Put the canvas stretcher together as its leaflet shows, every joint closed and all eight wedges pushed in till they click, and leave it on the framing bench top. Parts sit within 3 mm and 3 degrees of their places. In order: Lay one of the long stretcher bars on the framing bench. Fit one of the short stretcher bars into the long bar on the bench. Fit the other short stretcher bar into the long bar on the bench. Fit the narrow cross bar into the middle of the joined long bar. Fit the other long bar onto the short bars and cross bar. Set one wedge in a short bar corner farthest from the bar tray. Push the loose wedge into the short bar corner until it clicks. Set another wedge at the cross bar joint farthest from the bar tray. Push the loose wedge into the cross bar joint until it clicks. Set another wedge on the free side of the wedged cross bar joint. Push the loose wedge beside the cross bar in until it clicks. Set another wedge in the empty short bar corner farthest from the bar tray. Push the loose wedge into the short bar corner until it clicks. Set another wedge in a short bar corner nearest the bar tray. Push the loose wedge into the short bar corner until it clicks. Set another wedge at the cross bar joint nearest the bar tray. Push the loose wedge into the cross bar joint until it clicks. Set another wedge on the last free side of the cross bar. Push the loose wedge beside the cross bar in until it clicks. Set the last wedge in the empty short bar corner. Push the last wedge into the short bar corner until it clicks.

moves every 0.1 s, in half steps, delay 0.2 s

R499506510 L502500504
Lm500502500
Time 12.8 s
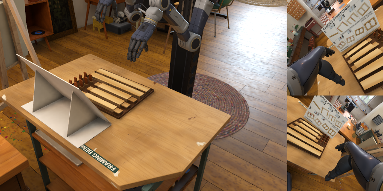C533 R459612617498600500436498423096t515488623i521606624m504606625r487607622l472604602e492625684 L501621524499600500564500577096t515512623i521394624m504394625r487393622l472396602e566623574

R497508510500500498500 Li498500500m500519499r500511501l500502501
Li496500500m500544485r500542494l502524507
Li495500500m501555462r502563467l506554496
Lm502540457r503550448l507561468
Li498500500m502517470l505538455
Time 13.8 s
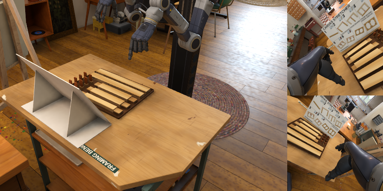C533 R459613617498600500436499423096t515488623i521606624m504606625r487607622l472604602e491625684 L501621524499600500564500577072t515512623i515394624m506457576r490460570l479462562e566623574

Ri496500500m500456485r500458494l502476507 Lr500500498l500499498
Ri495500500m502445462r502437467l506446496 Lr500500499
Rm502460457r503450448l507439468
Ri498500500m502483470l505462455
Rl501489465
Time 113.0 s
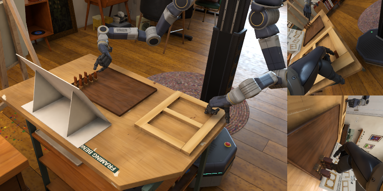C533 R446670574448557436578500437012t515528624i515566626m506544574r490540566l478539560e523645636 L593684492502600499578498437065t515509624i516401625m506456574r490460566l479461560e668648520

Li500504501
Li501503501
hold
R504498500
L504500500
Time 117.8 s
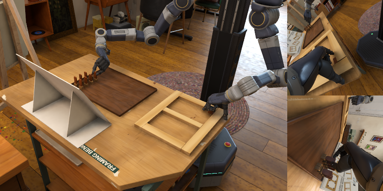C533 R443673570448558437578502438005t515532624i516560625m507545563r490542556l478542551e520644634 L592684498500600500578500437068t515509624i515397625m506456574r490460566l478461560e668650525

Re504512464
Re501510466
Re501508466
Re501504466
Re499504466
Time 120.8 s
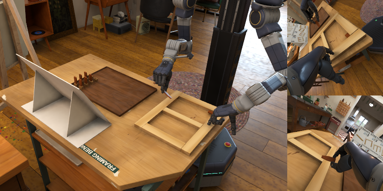C533 R537666513500592460443467425005t515532624i516560625m507545563r490542556l478542551e567658624 L591680467501599488578492438068t515509624i515397624m506456574r490460566l478461560e666638503

R596512441492538457500
R600514440492540457500
R581524450496532463500 Li501501500
R552538465496522476500
R522550480497512486500
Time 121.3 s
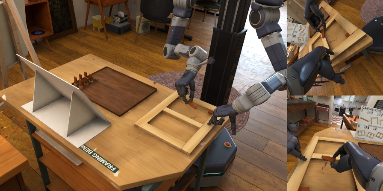C533 R565669497519586452413491451005t515532624i516560625m507545563r490542556l478542551e548656601 L591680467501599488578492438068t515509624i515397625m506456574r490460566l478461560e666638503

R503556492 Li500502501
R496546500
R498528502 Li500503501
R500512502
hold
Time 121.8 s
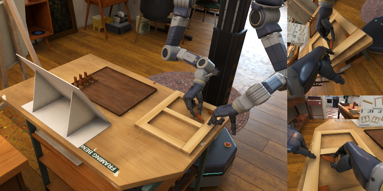C533 R569682492523583449409499458005t515532624i516560625m507545563r490542556l478542551e549656600 L591680467501599488578492438068t515509624i515397625m506456574r490460566l478461560e666638503

hold
Li501502500
hold
Rt503511497i501490497r499501500 Li501503501
Li501505501
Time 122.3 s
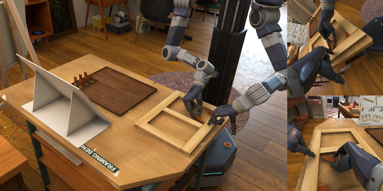C533 R569683492523583449409499458005t515532624i516560625m507545563r490542556l478542551e549656600 L591680467501599488578492438068t515509624i515397624m506456574r490460566l478461560e666638503

Li501507502
Li501508502
Li501509502
Rt500511497 Li501510502
R498500502 Li501511503
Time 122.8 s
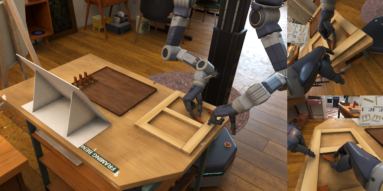C533 R569683493523583449409499458005t517532624i516561625m507545563r489543556l478542551e549656600 L591679467500599488578492438067t515509624i515399625m506456574r490460566l478461560e666638503

Li501511503
Li501511502
hold
hold
R504502496502500504500
R509504491503498508500
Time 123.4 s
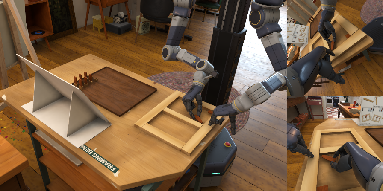C533 R569683493523583449409499458005t516533624i516561625m507545563r489543556l478542551e549656600 L591679467500599489578493438064t515509624i515405626m506456574r490460566l478461560e666638503

R509502489
R509500491
Re491496487
hold
Rt500510497
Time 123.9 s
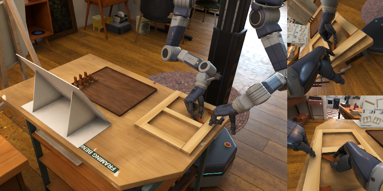C533 R571684490520585451410496457005t516533624i516561625m507545563r489543556l478542551e548654595 L591679467500599489578493438064t515509624i515405626m506456574r490460566l478461560e666638503

hold
hold
hold
hold
hold
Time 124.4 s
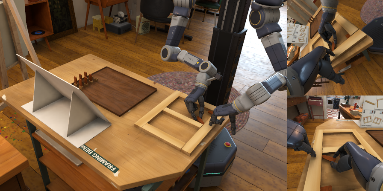C533 R571684490520585451410496457005t515533624i516561625m507545563r489543556l478542551e547654595 L591679467500599489578493438063t515509624i515406626m506456574r490460566l478461560e666638503

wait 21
Rt499510497i502489496
hold
hold
hold
hold
hold
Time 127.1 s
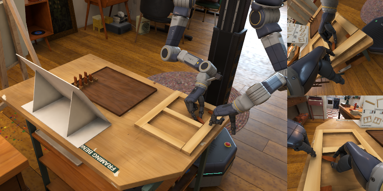C533 R571684490520585451410496457005t514533624i516561625m507545563r489543556l478542551e547654595 L591679467500599489578493438063t515509624i515406626m506456574r490460566l478461560e666638503

hold
Rt502510497i501489497
hold
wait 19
R505500494502504498500
R507498489504506496500
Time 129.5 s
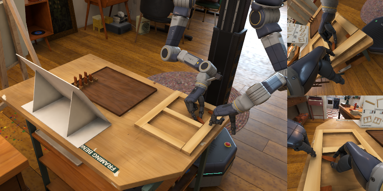C533 R571684490520585451410496457005t514533624i515561625m507545563r489543556l478542551e547654595 L591679467500599489578493438063t515509624i515406626m506456574r490460566l478461560e666638503

R507498491
R507498495
hold
Rt501508498i501492497
Rt500503499i500497499
